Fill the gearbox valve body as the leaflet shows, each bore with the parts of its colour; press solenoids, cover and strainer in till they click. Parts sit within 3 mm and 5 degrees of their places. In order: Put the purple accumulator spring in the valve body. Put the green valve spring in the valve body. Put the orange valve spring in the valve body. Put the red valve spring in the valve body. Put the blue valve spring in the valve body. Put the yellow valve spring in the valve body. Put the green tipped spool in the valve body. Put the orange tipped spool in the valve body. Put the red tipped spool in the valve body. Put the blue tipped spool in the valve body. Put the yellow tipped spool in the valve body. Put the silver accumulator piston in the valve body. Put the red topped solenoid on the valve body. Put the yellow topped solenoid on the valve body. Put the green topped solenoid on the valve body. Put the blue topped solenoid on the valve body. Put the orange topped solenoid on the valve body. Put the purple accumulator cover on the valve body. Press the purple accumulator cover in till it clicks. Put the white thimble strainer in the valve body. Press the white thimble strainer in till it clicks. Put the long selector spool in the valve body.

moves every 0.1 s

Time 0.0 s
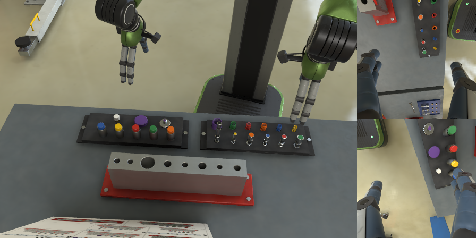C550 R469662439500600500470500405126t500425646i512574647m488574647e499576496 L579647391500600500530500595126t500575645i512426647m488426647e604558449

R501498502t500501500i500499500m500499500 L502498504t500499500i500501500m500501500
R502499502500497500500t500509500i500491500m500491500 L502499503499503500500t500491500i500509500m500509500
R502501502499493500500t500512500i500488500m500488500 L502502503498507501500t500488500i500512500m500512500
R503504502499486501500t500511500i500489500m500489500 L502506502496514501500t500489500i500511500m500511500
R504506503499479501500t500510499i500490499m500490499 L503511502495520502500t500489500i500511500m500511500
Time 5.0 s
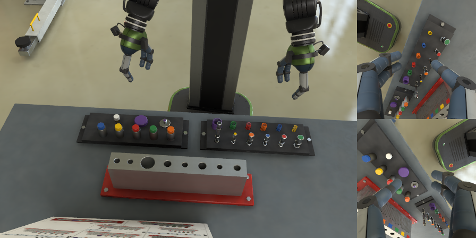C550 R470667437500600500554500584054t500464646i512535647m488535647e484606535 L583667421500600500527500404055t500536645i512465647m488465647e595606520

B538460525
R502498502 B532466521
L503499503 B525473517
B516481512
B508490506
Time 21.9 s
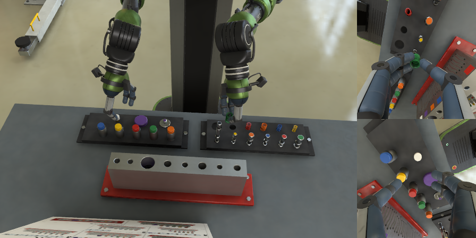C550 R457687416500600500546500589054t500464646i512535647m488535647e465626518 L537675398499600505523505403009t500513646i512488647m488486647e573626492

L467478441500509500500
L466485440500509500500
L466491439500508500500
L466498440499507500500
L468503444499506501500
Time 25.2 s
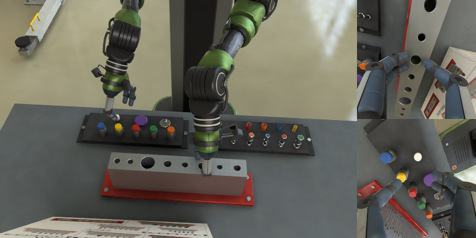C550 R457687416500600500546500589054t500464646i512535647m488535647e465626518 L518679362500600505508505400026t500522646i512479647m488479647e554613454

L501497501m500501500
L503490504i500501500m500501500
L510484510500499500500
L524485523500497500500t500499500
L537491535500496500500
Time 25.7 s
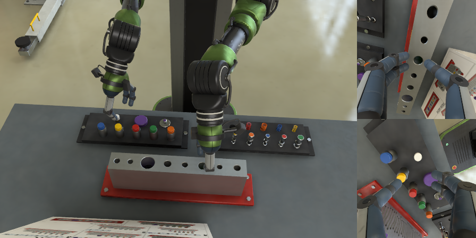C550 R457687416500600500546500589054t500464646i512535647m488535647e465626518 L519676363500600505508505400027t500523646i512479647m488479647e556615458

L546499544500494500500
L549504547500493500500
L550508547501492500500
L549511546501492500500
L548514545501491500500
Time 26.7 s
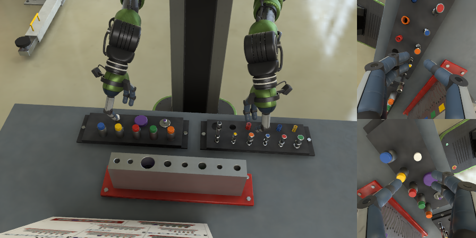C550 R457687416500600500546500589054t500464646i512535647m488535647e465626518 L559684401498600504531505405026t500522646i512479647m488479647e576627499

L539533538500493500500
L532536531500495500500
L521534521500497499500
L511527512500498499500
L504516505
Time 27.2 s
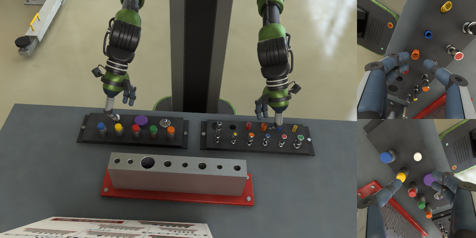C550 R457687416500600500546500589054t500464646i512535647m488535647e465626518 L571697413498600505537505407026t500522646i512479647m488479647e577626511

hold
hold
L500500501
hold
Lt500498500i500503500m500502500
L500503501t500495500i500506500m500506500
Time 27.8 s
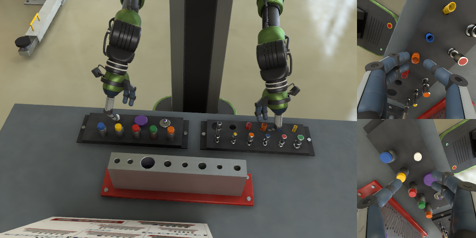C550 R457687416500600500546500589054t500464646i512535647m488535647e465626518 L572700413498600505538505408024t500521646i512480647m488480647e577626511

L500507501t500495500i500506500
L500510501t500495500i500506500m500506500
L500510500t500495500i500506500m500506500
L500507501t500495500i500506500m500506500
Lt500495500i500506500m500506500
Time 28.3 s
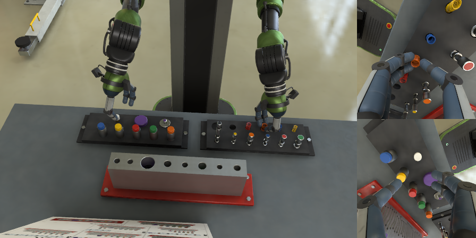C550 R457687416500600500546500589054t500464646i512535647m488535647e465626518 L572704413498600505538505408009t500514646i512488647m488488647e577626510

L500501501t500499500m500501500
Lt500497498i500504498m500503498
Lt500496498m500503498
hold
hold
L500488501
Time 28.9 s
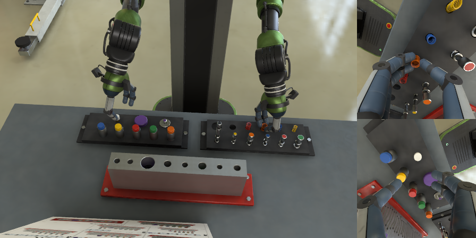C550 R457687416500600500546500589054t500464646i512535647m488535647e465626518 L572704413498600505538505408007t500513645i512489647m488489647e577626510

L498476500
L486463492500501501500
L473458483500503500500
L458459474500504500500
L450464469500505500500
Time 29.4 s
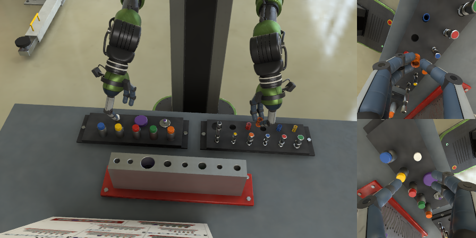C550 R457687416500600500546500589054t500464646i512535647m488535647e465626518 L563689407498600504535505406007t500513645i512489647m488489647e577626507

L445469466500506500500
L443473465501507501500
L442475465500508501500
L442477465500508501500
L442479465500508500500
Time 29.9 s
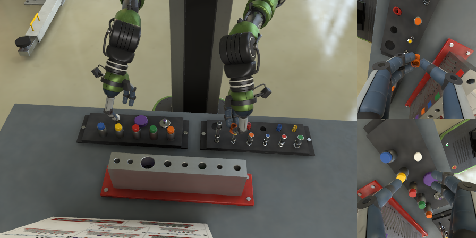C550 R457687416500600500546500589054t500464646i512535647m488535647e465626518 L539679392499600505525505403007t500513645i512489647m488489647e571626487

L442481464500508500500
L441482463500508501500
L441484463500508501500
L440485463500507501500
L440488463500507500500
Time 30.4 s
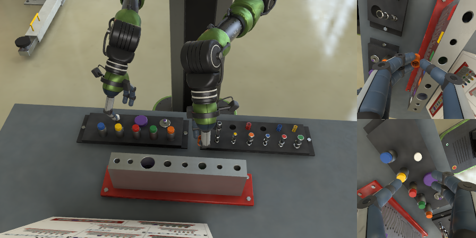C550 R457687416500600500546500589054t500464646i512535647m488535647e465626518 L514672376499600506514506401007t500513645i512489647m488489647e557620467

L442492464499506500500
L446497466499505501500
L458504474499504501500
L471509482
L485509492
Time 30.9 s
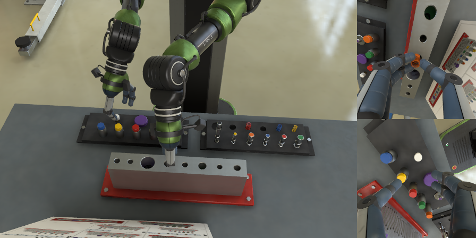C550 R457687416500600500546500589054t500464646i512535647m488535647e465626518 L495673363500600506508506400007t500513645i512489647m488489647e543607450

hold
hold
hold
hold
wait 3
L502499500
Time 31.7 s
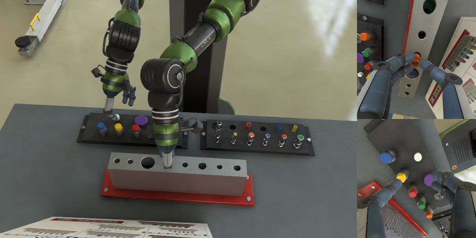C550 R457687416500600500546500589054t500464646i512535647m488535647e465626518 L494674363499600505508505400007t500513645i512489647m488489647e542606449

hold
hold
hold
L500501501
L500503502
L500505502
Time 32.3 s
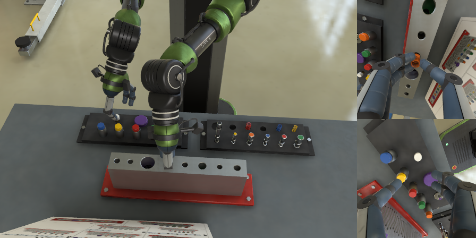C550 R457687416500600500546500589054t500464646i512535647m488535647e465626518 L495675363499600505508505400007t500513645i512489647m488489647e542605449

L500506502
L501507501
L501508501
hold
hold
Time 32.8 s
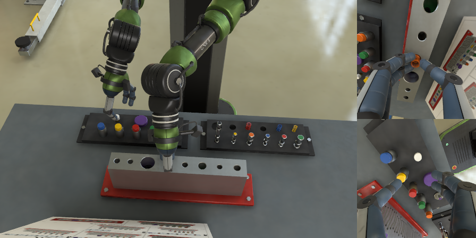C550 R457687416500600500546500589054t500464646i512535647m488535647e465626518 L495678363499600505508505400007t500513645i512489647m488489647e541605448

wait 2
L501500501t500498499i500501499m500501499
L501501501t500501500i500501500m500501500
Lt500502500i500499500m500499500
Lt500503500i500497500m500497500
Lt500504500i500496500m500496500
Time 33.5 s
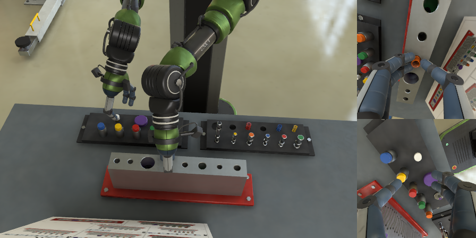C550 R457687416500600500546500589054t500464646i512535647m488535647e465626518 L495679363499600505508505400011t500516645i512488647m488488647e541605448

Lt500507500i500491500m500491500
Lt500505500m500493500
hold
hold
L506493505i500500499m500500499
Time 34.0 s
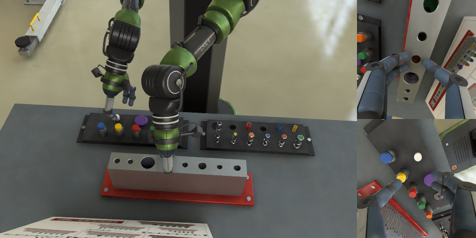C550 R457687416500600500546500589054t500464646i512535647m488535647e465626518 L495679363499600505508505400025t500521645i512480647m488480647e541605448

L513487511500499500500t500499500i500501500m500501500
L529486522500497500500
L544490534500495500500
L555496542500494500500
L559499546500493500500
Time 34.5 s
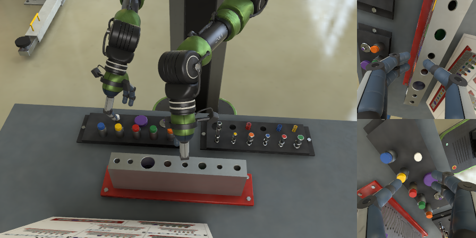C550 R457687416500600500546500589054t500464646i512535647m488535647e465626518 L506675372499600505512505401023t500521645i512480647m488481647e551615460

L560502546501491500500
L560505546501490500500
L560508545501490499500
L559510545501490499500
L558513545501490499500
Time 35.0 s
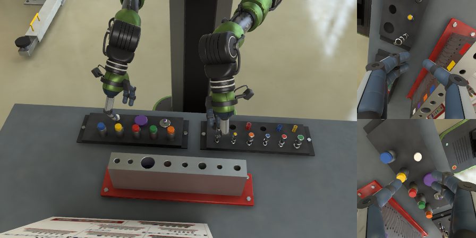C550 R457687416500600500546500589054t500464646i512535647m488535647e465626518 L531677391498600505525505403023t500521645i512481647m488481647e567625482

L557516545501490500500
L555522544501490500500
L553527541500491500500
L547536536500492499500
L538543530500494499500
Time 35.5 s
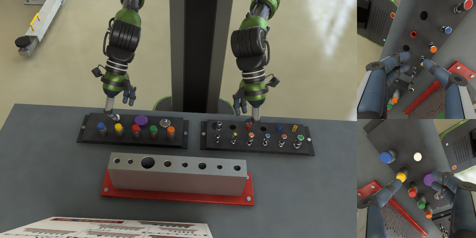C550 R457687416500600500546500589054t500464646i512535647m488535647e465626518 L553686409497600505538506408023t500520645i512481647m488481647e577626503

L525543520500495499500
L513536512
L505522505
hold
L501503501500500500500
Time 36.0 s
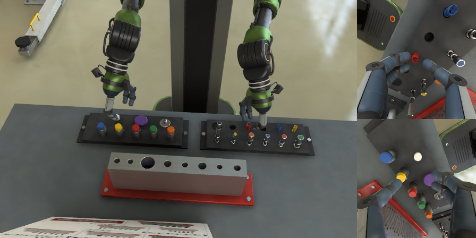C550 R457687416500600500546500589054t500464646i512535647m488535647e465626518 L560700414498600505542506410023t500520645i512481647m488481647e578626508

L500500501
hold
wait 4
L499499501
hold
hold
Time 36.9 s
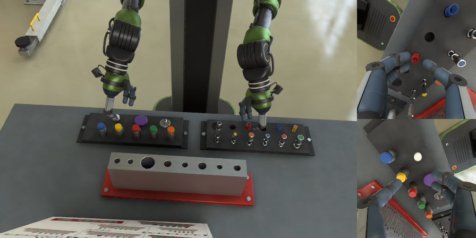C550 R457687416500600500546500589054t500464646i512535647m488535647e465626518 L559700414497600505542506410023t500520645i512481647m488481647e578626508

hold
L500504501t500496500i500505500m500504500
L500509501t500495500i500506500m500505500
L500512501t500495500i500506500m500505500
L500510501500499500500t500495500i500506500m500505500
L499506501t500495500i500506500m500505500
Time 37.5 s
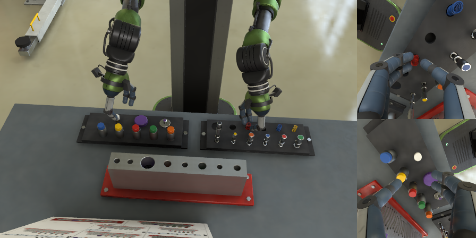C550 R457687416500600500546500589054t500464646i512535647m488535647e465626518 L559703414497600506543506410012t500515645i512487647m488486647e578626507

Lt500495500i500506500m500505500
Lt500495500i500506499m500505500
L500500501t500498499i500502499m500501499
Lt500496498i500503498m500503498
hold
hold
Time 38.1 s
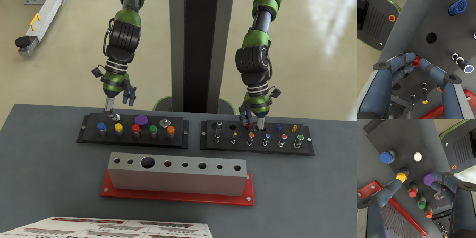C550 R457687416500600500546500589054t500464646i512535647m488535647e465626518 L559704414497600506543506410005t500512645i512490647m488489646e578626507

hold
L500490501
L500479499
L497464491499502500500
L493456481500505500500
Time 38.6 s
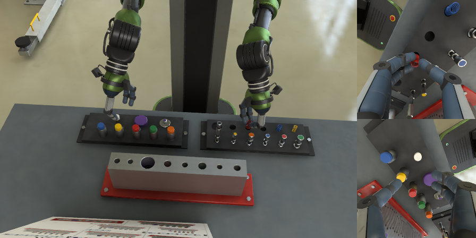C550 R457687416500600500546500589054t500464646i512535647m488535647e465626518 L559699413497600505543506410005t500512645i512490647m488489646e578626507

L488454468500507500500
L484457458500509500500
L482462451500510500500
L481466447500512500500
L480469445500512500500
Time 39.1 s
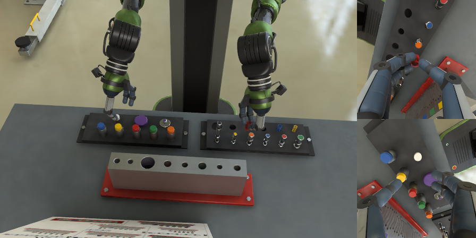C550 R457687416500600500546500589054t500464646i512535647m488535647e465626518 L553682396498600505531506405005t500512645i512490647m488489646e574626492

L480472444500513500500
L479475443500512500500
L479479442500512500500
L480485443499510500500
L481492447499509500500
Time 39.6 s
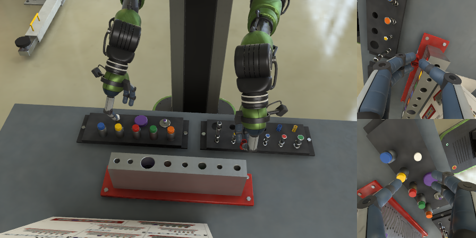C550 R457687416500600500546500589054t500464646i512535647m488535647e465626518 L544672372500600506514506401005t500512645i512490647m488489646e567621468

L486502460
L490508474499504501500
L496509488
hold
L500501500
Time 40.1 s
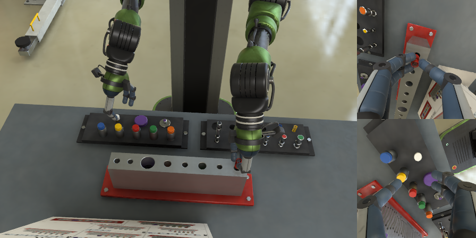C550 R457687416500600500546500589054t500464646i512535647m488535647e465626518 L541674360499600506508506400005t500512645i512490647m488489646e564617458

hold
hold
hold
L500501501
L500503501
L501505501
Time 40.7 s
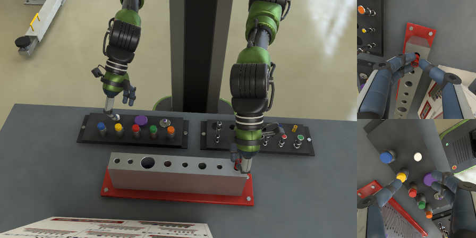C550 R457687416500600500546500589054t500464646i512535647m488535647e465626518 L540675360499600506508506400005t500512645i512490647m488489646e563617458

L501507501
L501508501
L500508501
L500506501
hold
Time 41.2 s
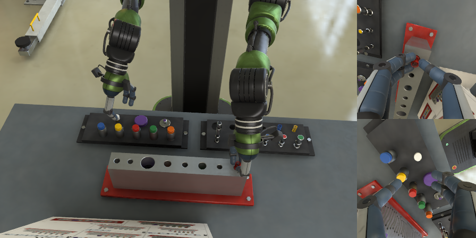C550 R457687416500600500546500589054t500464646i512535647m488535647e465626518 L540678360499600506508506400005t500512645i512490647m488489646e563617458

hold
hold
Lt500498499i500502499m500502499
L500500501t500499500i500501500m500501500
Lt500501500i500499500m500499500
Lt500502500i500498500m500498500
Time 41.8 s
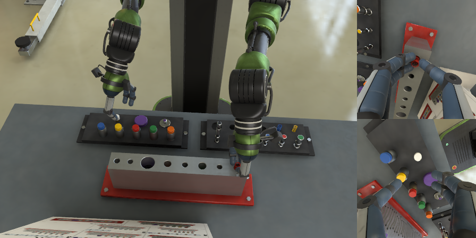C550 R457687416500600500546500589054t500464646i512535647m488535647e465626518 L540679360499600506508506400007t500513646i512490647m488488647e563617458

Lt500503500i500496500m500496500
Lt500504500i500495500m500495500
Lt500506500i500492500m500494500
Lt500505500
hold
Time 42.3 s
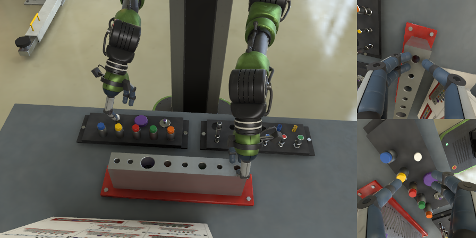C550 R457687416500600500546500589054t500464646i512535647m488535647e465626518 L540679360499600506508506400020t500519646i512482647m488482646e563617458

L502497502t500501500i500499500m500499500
L504490505
L511484513500499500500m500501500
L523486528500497500500
L535493542501495499500
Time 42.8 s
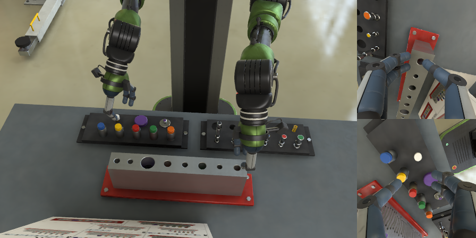C550 R457687416500600500546500589054t500464646i512535647m488535647e465626518 L545675365499600505510505401021t500520646i512481647m488482646e565619462

L543501551501493499500
L546507554501491500500
L547512554501491500500
L546515554501490500500
L545518553501490499500
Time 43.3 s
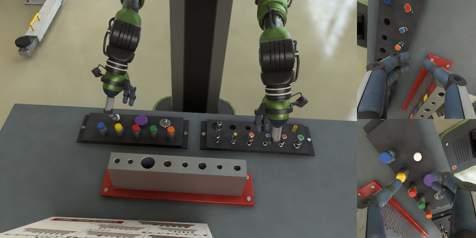C550 R457687416500600500546500589054t500464646i512535647m488535647e465626518 L563678387498600506522506403021t500520646i512481647m488482646e573626484

L544521552500490499500
L543525551500490499500
L542529549500491500500
L538535545501492500500
L531538537501494500500
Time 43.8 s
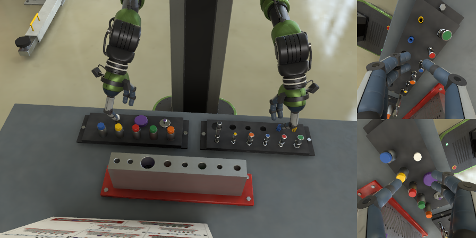C550 R457687416500600500546500589054t500464646i512535647m488535647e465626518 L581690407497600506535507407021t500520646i512481647m488482646e575626505

L520536525500496499500
L511530514
L504518506500499499500
hold
hold
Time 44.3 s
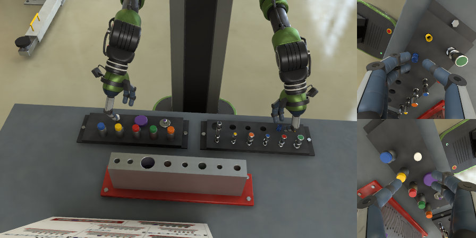C550 R457687416500600500546500589054t500464646i512535647m488535647e465626518 L584700412498600507538507408021t500520646i512481647m488482646e575626509

hold
L499504502t500498500i500502500m500501500
L499509502499499501500t500495500i500506500m500505500
L499512502t500495500
L499510501t500495500i500506500m500505500
L500506501t500495500i500506500m500505500
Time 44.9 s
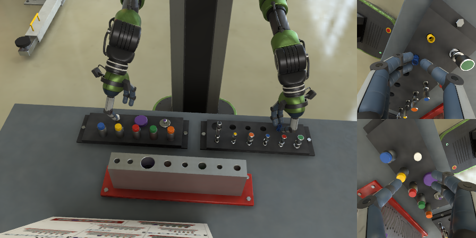C550 R457687416500600500546500589054t500464646i512535647m488535647e465626518 L584703412497600506538507408011t500515646i512487647m488486646e575626509

L500503501t500495500i500506500m500505500
Lt500495500i500506500m500505500
L500500501t500499500i500506500m500505500
Lt500497498i500503498m500502499
Lt500497498
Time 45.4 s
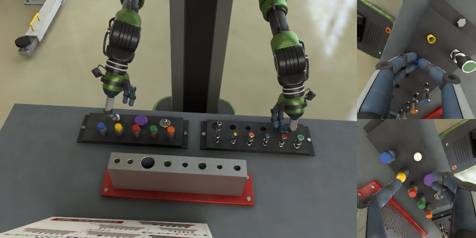C550 R457687416500600500546500589054t500464646i512535647m488535647e465626518 L584704412497600506538507408003t500512646i512492648m488491647e575626509

Li500501498
hold
L500493501
L500482501
L493470496500501500500
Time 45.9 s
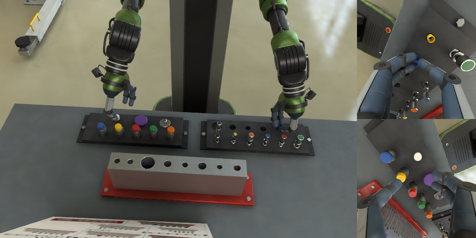C550 R457687416500600500546500589054t500464646i512535647m488535647e465626518 L584702412497600506538506408003t500511645i512491647m488490647e575626509

L479460488500502500500
L464458478500504500500
L453461471500505500500
L447467467500506500500
L444471465500506500500
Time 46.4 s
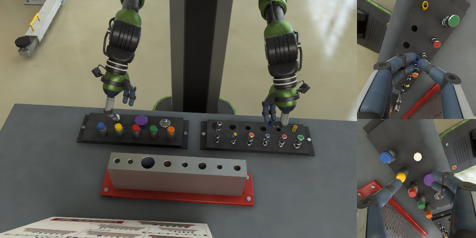C550 R457687416500600500546500589054t500464646i512535647m488535647e465626518 L570687403498600506533506406003t500511645i512491647m488490647e576627502

L442474465500507500500
L441476465500508501500
L441478465500508501500
L441480464500508501500
L441481464500508501500
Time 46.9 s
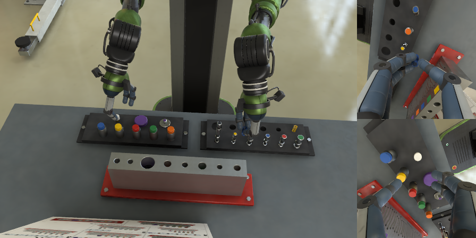C550 R457687416500600500546500589054t500464646i512535647m488535647e465626518 L546677388499600506523506403003t500511645i512491647m488490647e570625483

L440483463500508501500
L440485463500507500500
L439487463500507500500
L440490463500506500500
L442494464500506501500
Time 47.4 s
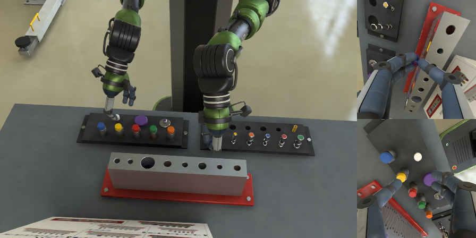C550 R457687416500600500546500589054t500464646i512535647m488535647e465626518 L521672372500600507513507401003t500511645i512491647m488490647e558618463

L450500470499505501500
L463507478
L478510487499502501500
hold
L497503499
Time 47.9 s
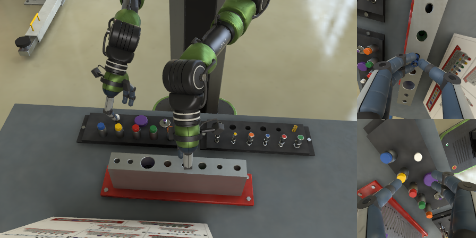C550 R457687416500600500546500589054t500464646i512535647m488535647e465626518 L506674362500600507508507401003t500511645i512491647m488490647e548609451

L500500501
hold
L501499501
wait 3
L502499501
hold
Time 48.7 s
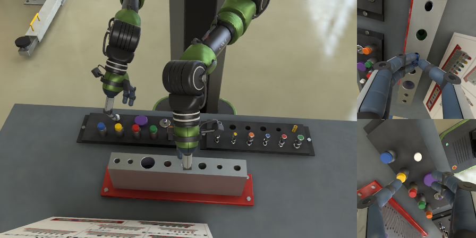C550 R457687416500600500546500589054t500464646i512535647m488535647e465626518 L506674362499600506508506401003t500511645i512491647m488490647e548609451

hold
hold
L501501502500500502500
L501503502500500503500
L502506502500500503500
L501507501
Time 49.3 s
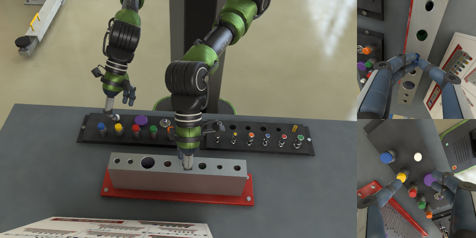C550 R457687416500600500546500589054t500464646i512535647m488535647e465626518 L506675362497600506508507401003t500511645i512491647m488490647e549610451

L501509501
L501508501
L501506501
hold
hold
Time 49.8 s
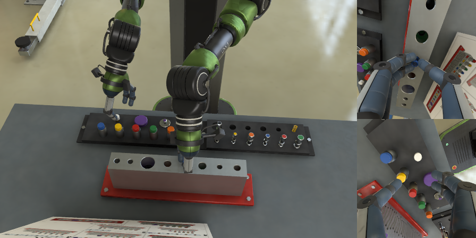C550 R457687416500600500546500589054t500464646i512535647m488535647e465626518 L506678362496600507508507401003t500511645i512491647m488490646e549610451

hold
Lt500499500i500501500
L501500501m500501500
Lt500501500i500499500m500499500
Lt500502500i500498500m500497500
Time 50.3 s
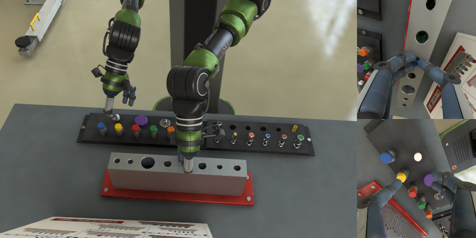C550 R457687416500600500546500589054t500464646i512535647m488535647e465626518 L506678362496600507508507401004t500511645i512491647m488490647e549610451

Lt500504500i500496500m500496500
Lt500505500i500495500m500495500
Lt500505500i500493500m500494500
Lt500504500m500496500
hold
